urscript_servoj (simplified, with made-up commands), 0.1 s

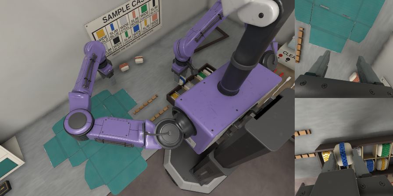R joints 136 25 63 131 -39 -74 102, 310 -45 127, 1 -1 -100, 11 -99 1, 43. L joints 108 54 78 95 -43 -112 1, 530 270 153, 0 0 -100, 97 24 0, 66. Torso joints 655. Base. Camera -68 362 846, 46 -23 -86, -58 -81 -10
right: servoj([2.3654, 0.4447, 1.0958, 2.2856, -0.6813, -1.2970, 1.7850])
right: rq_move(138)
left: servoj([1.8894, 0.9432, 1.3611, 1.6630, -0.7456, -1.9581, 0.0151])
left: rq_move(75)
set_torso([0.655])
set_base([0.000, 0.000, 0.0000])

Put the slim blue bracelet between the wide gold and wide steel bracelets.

right: servoj([2.3865, 0.3873, 1.1158, 2.3708, -0.7153, -1.1978, 1.9117])
right: rq_move(173)
left: servoj([1.8867, 0.9408, 1.3610, 1.6608, -0.7486, -1.9555, 0.0138])
set_base([0.000, 0.000, 0.0003])
